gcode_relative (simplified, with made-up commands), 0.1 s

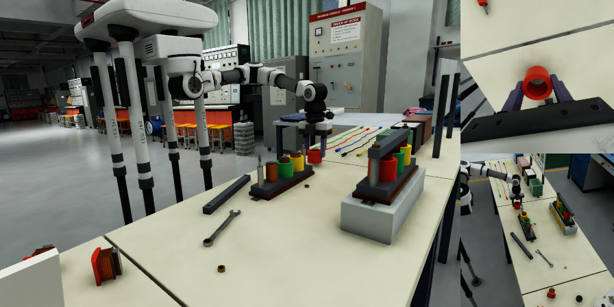R 614 288 47, 0 0 -100, 100 1 0, 53. Base. Camera 1083 -609 312, -70 67 -25, 71 70 -7

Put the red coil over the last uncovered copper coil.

G91 G1 X-0.3 Y-2.5 Z20.6 A0.0 B0.0 C0.0 S42.7
